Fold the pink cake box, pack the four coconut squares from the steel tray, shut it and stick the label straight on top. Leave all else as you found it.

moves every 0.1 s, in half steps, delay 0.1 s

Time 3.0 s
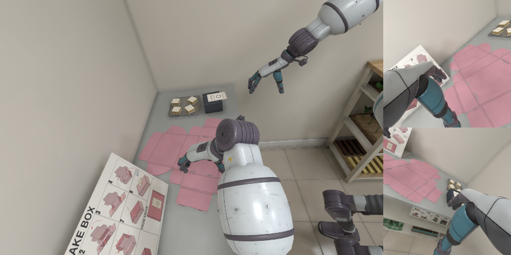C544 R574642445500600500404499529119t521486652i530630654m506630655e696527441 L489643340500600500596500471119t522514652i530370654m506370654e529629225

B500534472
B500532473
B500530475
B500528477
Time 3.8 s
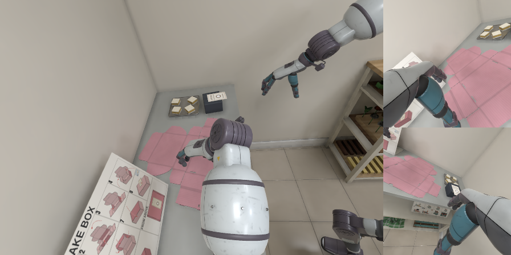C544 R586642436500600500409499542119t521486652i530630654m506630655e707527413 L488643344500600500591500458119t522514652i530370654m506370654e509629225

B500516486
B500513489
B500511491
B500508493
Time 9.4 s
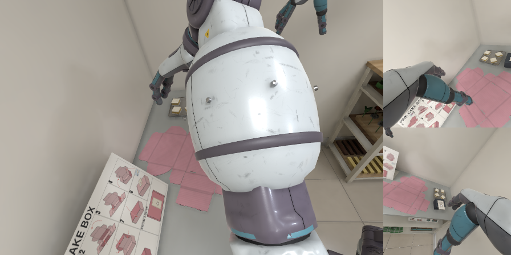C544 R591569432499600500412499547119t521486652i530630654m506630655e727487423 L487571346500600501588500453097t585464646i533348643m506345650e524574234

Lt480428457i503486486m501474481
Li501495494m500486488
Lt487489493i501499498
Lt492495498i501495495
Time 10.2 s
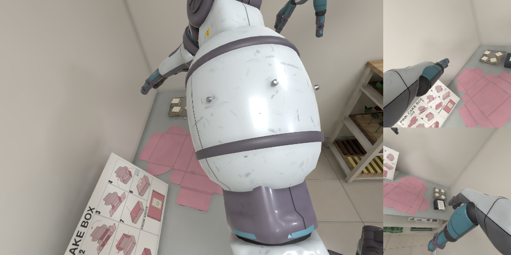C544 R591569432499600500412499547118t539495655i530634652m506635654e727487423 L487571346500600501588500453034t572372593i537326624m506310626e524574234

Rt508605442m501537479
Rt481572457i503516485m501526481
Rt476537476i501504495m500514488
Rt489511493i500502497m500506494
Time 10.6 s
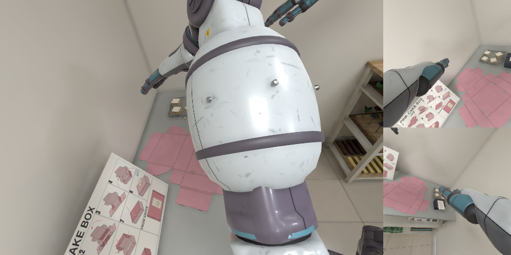C544 R591569432499600500412499547039t583621595i537674624m506686630e727487423 L487571346500600501588500453034t572372592i537326624m506310626e524574234

Rt492504499i500503496m500502498
Rt495502500m500501499
R502500501t498501500
R502500504t499501499
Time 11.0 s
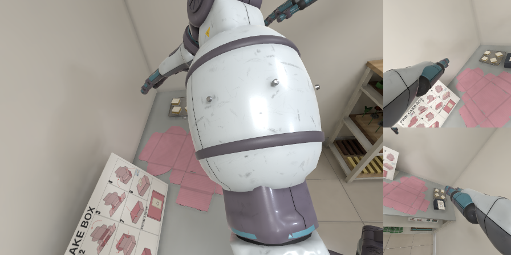C544 R591569432499600500412499547035t573628592i537677620m506690626e727487423 L487570346500600501588501453034t572372592i537326624m506310626e524574234

R503502509e506514506
R506504513t499500500e512520508
R506506516502502501500t499500500e512522508
R507508519e511526509
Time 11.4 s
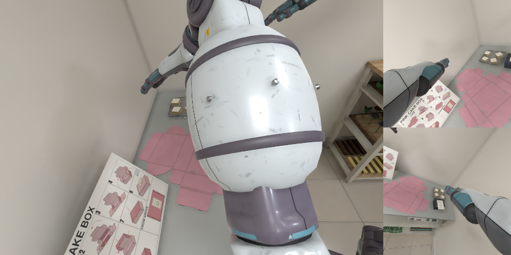C544 R592570434499600500412499547035t573628592i537677620m506690626e728490424 L487570346500600501588501453034t572372592i537326624m506310626e524573234

R509506520502502501500e515530510
R509508523e517534511
R510512525502502501500e518540512
R510516528502502501500e517548514
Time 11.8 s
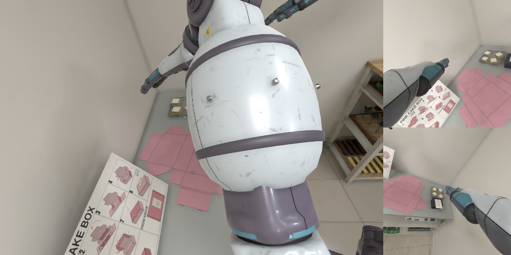C544 R594571438498600501413498548035t572628592i537677620m506690626e731497426 L487570346500600501588501453034t572372592i537326624m506310626e524573234

R512516529501502503500e521550511
R511518531501504503500e521552511
R514524530502504501500e517562514
R514528530e515568514
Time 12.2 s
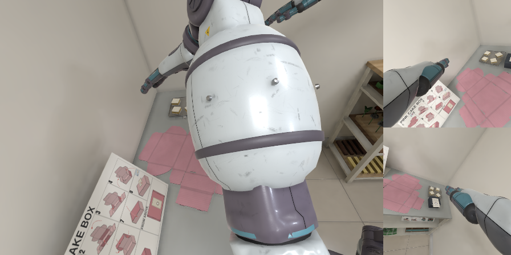C544 R596576445497600502414496551035t572628592i537677620m506690626e736508429 L487570346500600501588501453034t572372592i537326624m506310626e524574234

R511526531502502501500e514568511
R509532530502504501500e512568510
R509540527e510578511
R507538526500502500500e506580509
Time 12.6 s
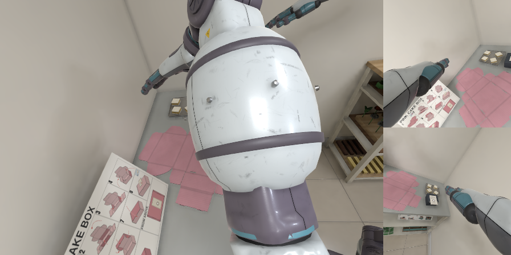C544 R599582452496600502415495552035t572628592i537677620m506690626e739523431 L487571346500600501588500453034t572372592i537326624m506310626e524574234

R507544526500502500500e503582507
R504548524e500586504
R501550520500502500500e495588504
R497552515e490592501
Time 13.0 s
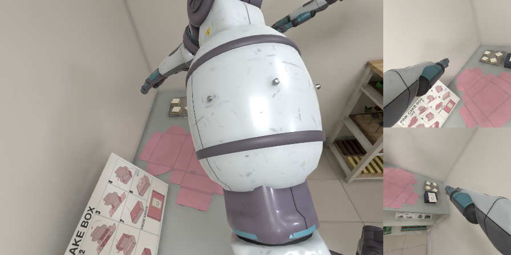C544 R600592457495600502416495553035t572628592i537677620m506690626e740542433 L487570346500600501588501453034t572372592i537326624m506310626e524573234

R494556513499502497500e484596499
R489552510e481592497
R488560504499502497500e475594494
R484560499499502497500e472594492
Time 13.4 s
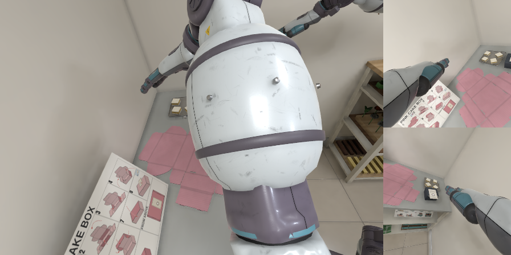C544 R599604460497600501416497555035t572628592i537677620m506690626e737562433 L487570346500600501588501453034t572372592i537326624m506310626e524573234

R479554496499500497500e467592488
R475562491498498496500e461592487
R470554488498500496500e456588483
R469554482498500496500e453584481
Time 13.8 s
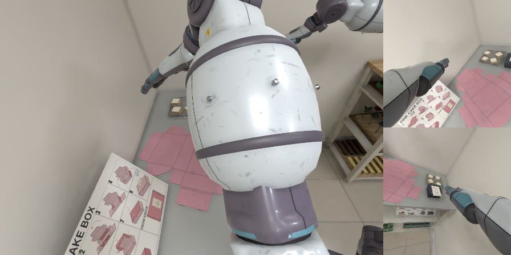C544 R595615459498600499416499555035t572628592i537677620m506690626e730582430 L487570346500600501588501453034t572372592i537326624m506310626e524574234

R465550480499498497500e450580477
R463552476499498494500e446580477
R459546471499498494500e442574475
R457544467498498496500e439570473
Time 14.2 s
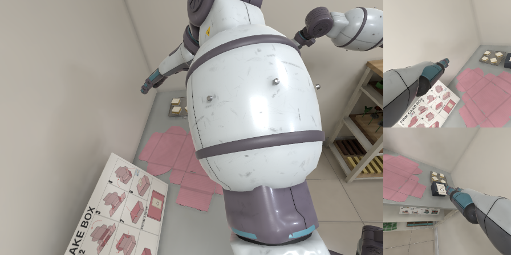C544 R586628454502600497416504554035t572628592i537677620m506690626e719600426 L487570346500600501588501453034t572372592i537326624m506310626e524574234

R455538466498498496500e440564471
R454536464499496494500e437560469
R452532460499496494500e437554469
R452526457498496496500e437548469
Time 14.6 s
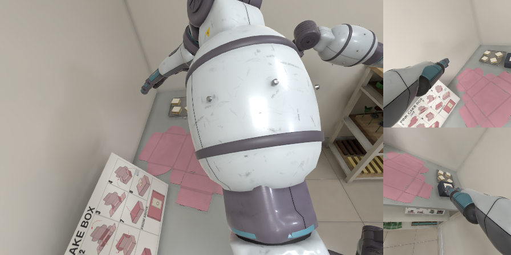C544 R578636448505600495415507553035t572628592i537677620m506690626e705615419 L487570346500600501588500453034t572372592i537326624m506310626e524574234

R454526456499496494500e438546467
R453520458500496496500e438542467
R454518456499496497500e442536468
R457514456499496497500e444532469
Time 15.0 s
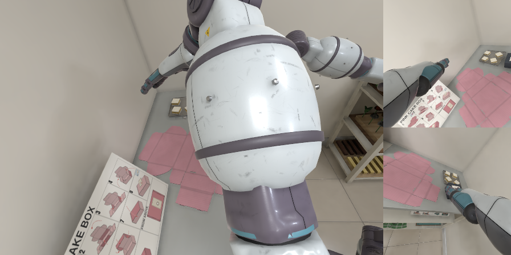C544 R567642437509599494414511550035t572628592i537677620m506690626e691625412 L487570346500600501588501453034t572372592i537326624m506310626e524574234

R459510457499494497500e444528469
R461510458498494496500e448524469
R464506460498496496500e452518471
R467504462499496497500e455516474
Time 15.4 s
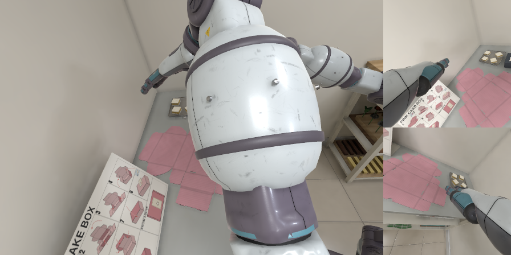C544 R559644429512599492413514547035t572628592i537677620m506690626e679631406 L487570346500600501588501453034t572372592i537326624m506310626e524574234

R469504463499496497500e460516474
R471502467501496498500e463514476
R475498472501496498500e467510481
R480500475e473508483
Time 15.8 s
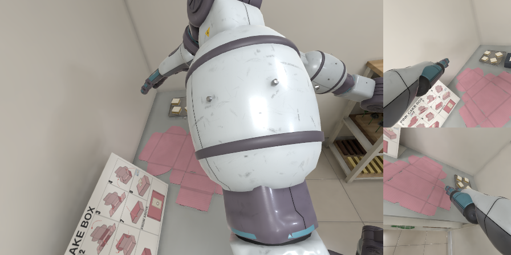C544 R552644421514599492412516544035t572628592i537677620m506690626e670634400 L487570346500600501588501453034t572372592i537326624m506310626e524574234

R482502479499498497500e476506485
R485498483e480504487
R491500487e487504491
R495500490e493504493
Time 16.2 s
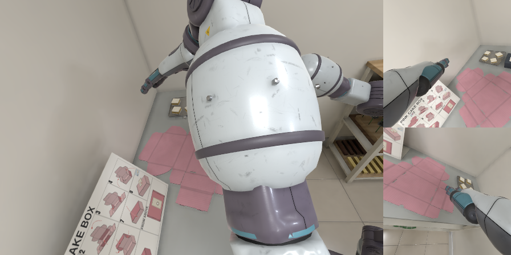C544 R548644417516599493411517543035t572628592i537677620m506690626e665636397 L487570346500600501588501453034t572372592i537326624m506310626e524573234

R496500495500498500500
hold
hold
hold
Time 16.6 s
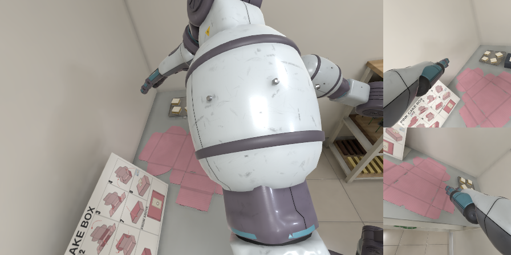C544 R547645415516598493411517542035t572628592i537677620m506690626e664636396 L487570346500600501588501453034t572372592i537326624m506310626e524574234

hold
L500500500
L500504500
L501512503
L500520504e506522509
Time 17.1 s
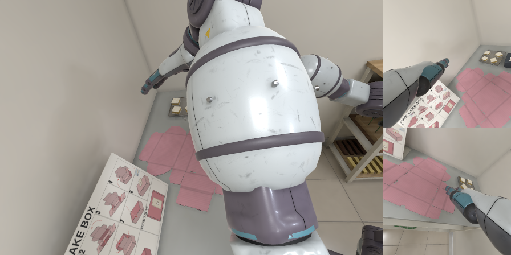C544 R547645415516598493411517542035t572628592i537677620m506690626e664636396 L487571346500600501588501453034t572372592i537326624m506310626e524574234

L500528507501500498500e510534511
L499538509e513542513
L499546509e516548513
R500498500 L500554507501500498500e520556513
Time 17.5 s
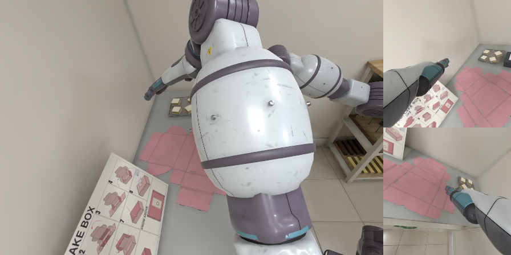C544 R547645415516598493411517542035t572628592i537677620m506690626e664636396 L487578347501600501588500453034t572372592i537326624m506310626e526580236

L500562507e525562513
L501568506499500497500e531568515
L502574504499498497500e535572516
L503580499499496497500e540576512
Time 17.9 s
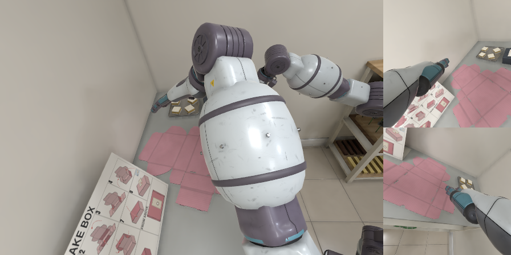C544 R547644415516598493411517542035t572628592i537677620m506690626e664636396 L487592349503600502588498453034t572372592i537326624m506310626e532594239

L505586496499496497500e546580510
L507590493499496497500e550580511
L509592489498496496500e556578510
L510594485496494495500e557576508
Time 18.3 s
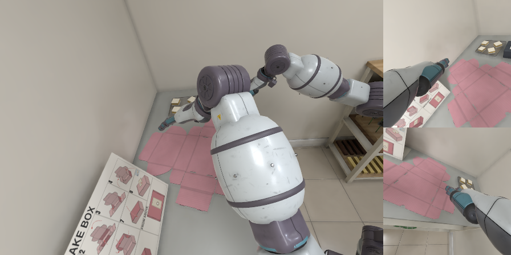C544 R547644415516598493411517542035t572628592i537677620m506690626e664636396 L489611348506600502590495456034t573372592i537326624m506310626e541611242

L510592480496492495500e559572505
L512596477496492495500e561568501
L513588475496494495500e561562501
L516584472495494497500e559556500
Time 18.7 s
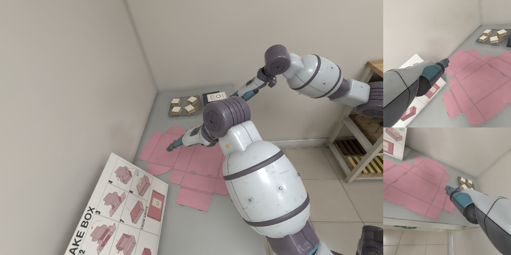C544 R547645415516598493411517542035t572628592i537677620m506690626e664636396 L491629344510600500591491460034t573372592i537326624m506310626e554627243

L517582473493494496500e558552499
L517572473493494496500e552544500
L515562474495494497500e546536499
L513554475495496497500e540530497
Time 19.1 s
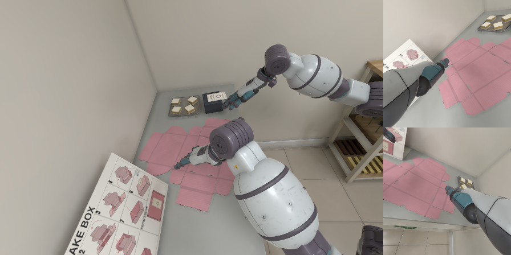C544 R547644415516598493411517542035t572628592i537677620m506690626e664636396 L495648337514599497593486466034t573372592i537326624m506310626e567638243

L512542482495496497500e532522499
L509532487e524516499
L505520492498498499500e516510498
L503510495
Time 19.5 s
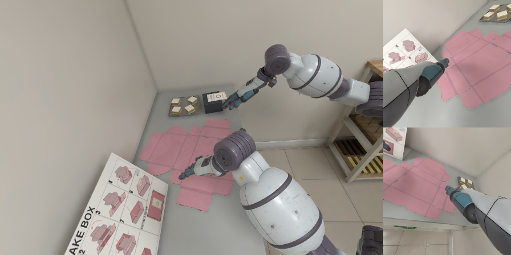C544 R547644415516598493411517542035t572628592i537677620m506690626e664636396 L497656333516599495593483468034t573372592i537326624m506310626e574643242

hold
hold
R493506503 L499504502
R467528514 L486520503e479488481
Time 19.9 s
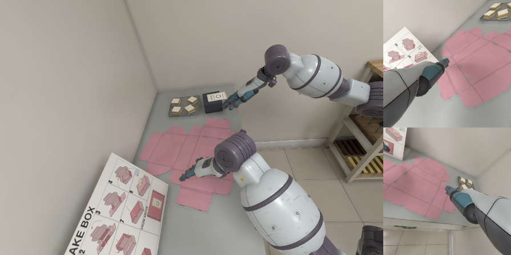C544 R547644415516598493411517542035t572628592i537677620m506690626e664636396 L497657332517598495593483469034t573372592i537326624m506310626e575644242

R435552527 L471538505e470482476
R416566534 L460546503500500500500t500499500
R415566533 L462546504
R422566533 L466544504
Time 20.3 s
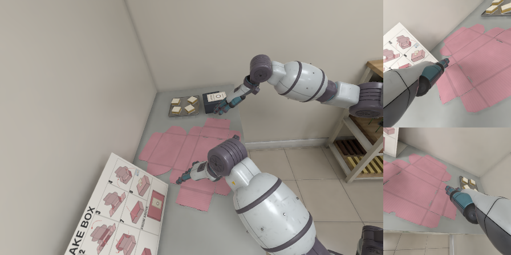C544 R533656421517598492411519542035t572628592i537677620m506690626e655634394 L491665333517598494593482469034t573372592i537326624m506310626e571641239

R431562529 L472540503t498499500
R439562525502502504500 L475538503t495498500
R445562522 L476538504
R451560516 L478536505t498499500
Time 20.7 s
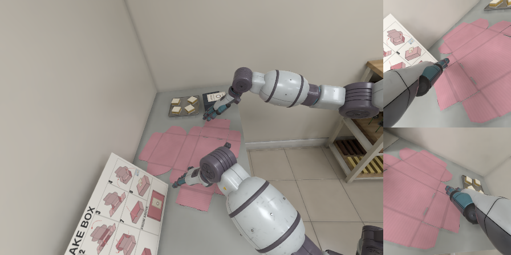C544 R519670427517598491412519543035t572628592i537677620m506690626e642630391 L485674334517598494593482469033t572372592i537326624m506310626e570641241

R461556516 L480532506t502501500
R477534509 L488520504
R492512505
Lt499500500
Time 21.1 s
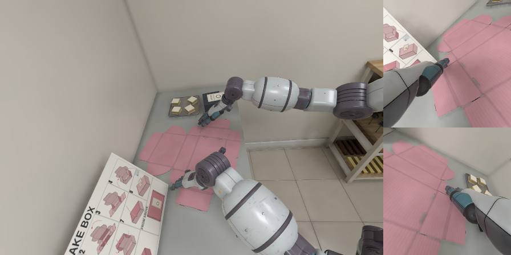C544 R512679430517598492411519543035t572628592i537677620m506690626e635628389 L482680335517598494593482469034t573372592i537326624m506310626e570640243

hold
hold
hold
hold
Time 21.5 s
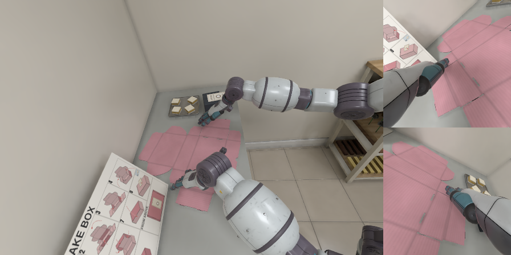C544 R512679430516598492411517543035t572628592i537677620m506690626e635628389 L482679335516598495593483469034t572372592i537326624m506310626e570641242

R499500502
hold
hold
hold
R502516501 L499516497
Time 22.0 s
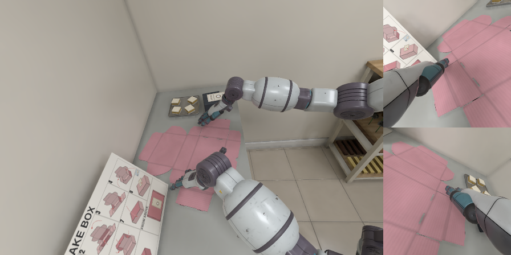C544 R512679430515599492411517543035t572628592i537677620m506690626e635628389 L482679335516598495593483469034t572372592i537326624m506310626e570640242

R504530505 L498532496
R506538506 L499540494
R503532507 L498532496
R504520505 L499520497
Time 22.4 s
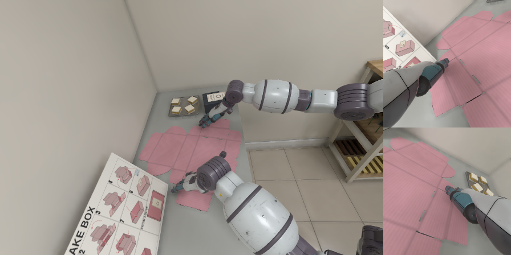C544 R512684431516598492411517543035t572628592i537677620m506690625e635629388 L482685334517598494593483469034t572372592i537326624m506310625e571641242

R504516500 Lm500502502
Rm499497503 L500512500498500496500
Li500497495m499504505
Rm499495506 L503508499i500497495m499505506
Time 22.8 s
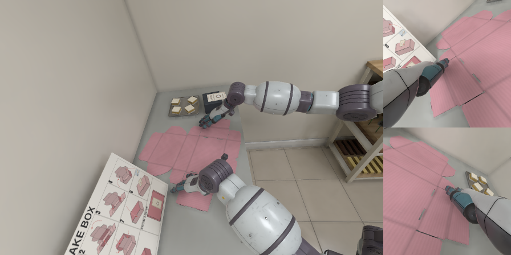C544 R513686431513599494411515543037t572628592i537677620m507693622e637630388 L482686334514599495594485468035t572372592i537325623m507308622e572642241

R508504498 L517504496i501496494
R515502495 L531498496i501496494m500506507
R520498494m499493508 L545496493i501497493m500507508
R523498494m499492509 L555498492i501497494
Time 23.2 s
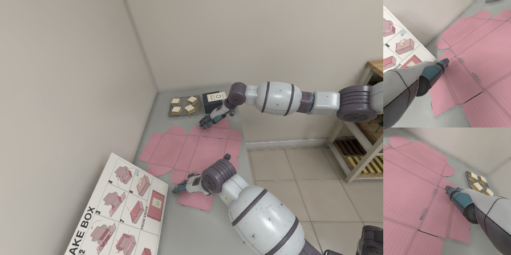C544 R514686431513599494411515543037t572628592i537677619m507693621e639631388 L484686334514599495594485468036t572372592i537325622m506307622e574644240

R527498496m499492509 L561500490i500499498m500506507e523516475
R529500495 L567502488i500500501
R529502495 L568504487m501505506
R530504493 L570504488
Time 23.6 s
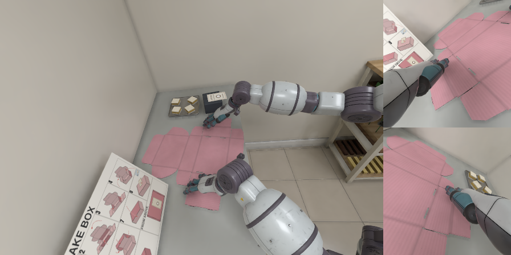C544 R519685430514599494411515543035t572628592i537677619m506689626e644634388 L497685331514599495594485469036t572372592i538321617m506311627e580648234

R534504496 L569504489m501504505
R537504498 L570504491
R539504499m500496504 L570504491m501503503
R538504496m500497504 L571504489
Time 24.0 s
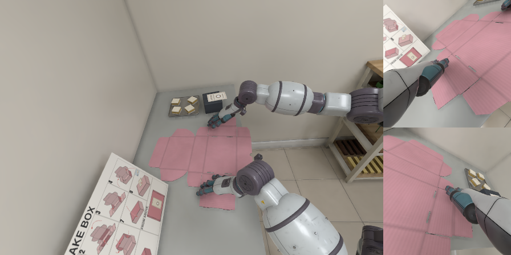C544 R526685429514599494411515543035t572628592i537677619m506688627e651636389 L512685329514599495594485469035t572372592i538322619m506311627e589652228

R538504496 L570506491
R538506496m500497503 L570504491m500504503
R538504496m500497503 L570504491
R535500494 L565500492e527510484
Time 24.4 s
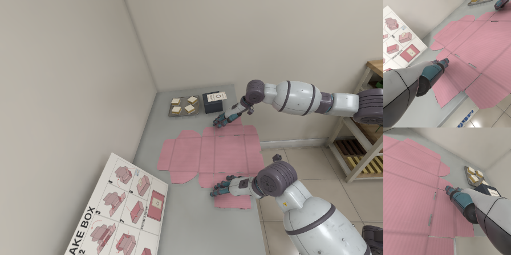C544 R534685428514599494411515543035t572628592i537677619m506689627e659639389 L526685327514599495594485469035t572372592i538322619m507311626e598656224

R515470495 L534470498
R493444496 L501442503
R486450500m500501499 L487450506m500499500
R496486500m500503497 Lm500498498
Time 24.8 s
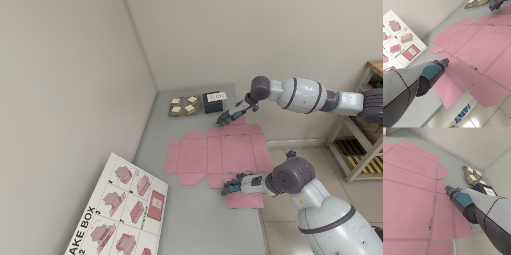C544 R537678427514599493411516543034t572628592i537677619m506686629e661639391 L534679326515599495594484468033t572372592i538323619m506314629e599657223

Rm500503497 L501502498m500497497
hold
hold
hold
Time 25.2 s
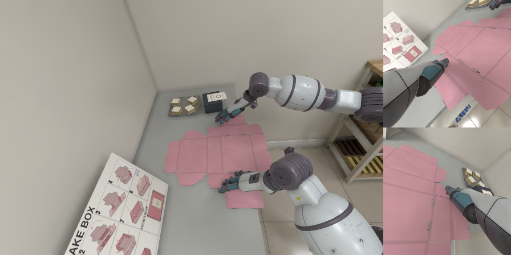C544 R537676427515599493411517543035t572628592i537677619m506690626e660638392 L533676326516599494593483469035t572372592i538323619m506311626e598656224

R501506498 L502504501m500499500
R501504498 L502504501
hold
hold
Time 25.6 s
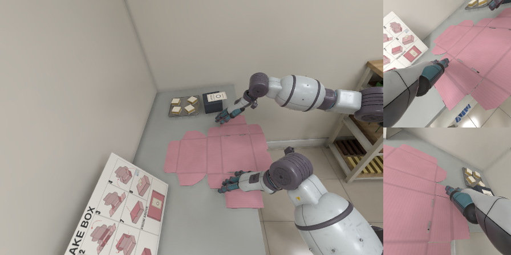C544 R537676427516599493411517543035t572628592i537677619m506690626e660639391 L533677326516598494593483469036t572372592i538323619m506310626e598656224

hold
R530488479498490496500 L474494488502514501500
R559476457497480491500 L449486476502528501500
R571470448497478491500 L439480470501532503500
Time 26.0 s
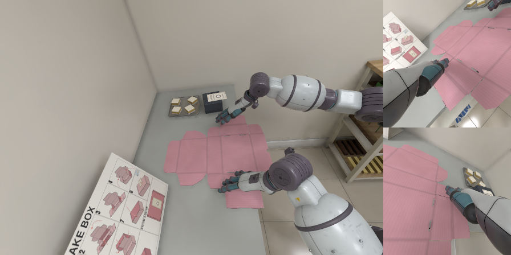C544 R537676426516598492411518542035t572628592i537677619m506690626e662639392 L533677326516598494593483467036t572372592i538323619m506310626e597656223

R572476447497476491500 L439484470502532504500
R575488451495476492500 L438490474505532503500
R575496451495476497500 L440496478507530504500
R575508451496476502500 L441504481508528505500
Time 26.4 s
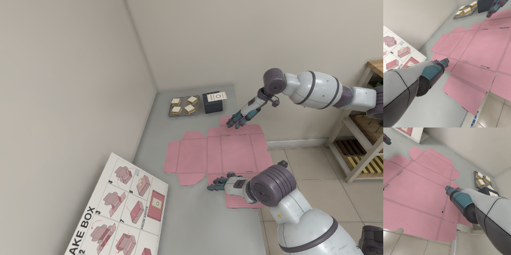C544 R553670415523597495406523526035t572628592i537677619m506690626e675640394 L520673320512599491583485445036t572372592i538323619m506310626e586650214

R576518449498476506500 L443512482513528506500
R580522447498476506500 L443520485515528507500
R579524448498476506500 L442524486515528510500
R568526453497478508500 L441528488517528511500
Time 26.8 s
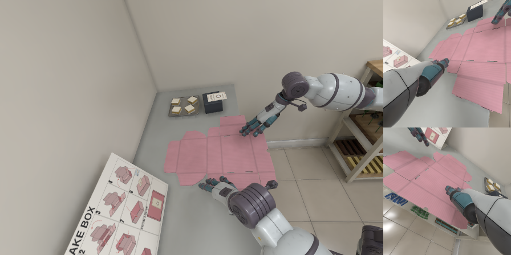C544 R569673404520598499402520508035t572628592i537677619m506690626e695642393 L507675317506600496569492428036t572372592i538323619m506310626e580645206

R559530460498482506500 L442530491518528509500
R545534467500486504500 L442532491516526508500
R528538475498490503500 L443532489518526509500
R515540484 L443534489518528509500
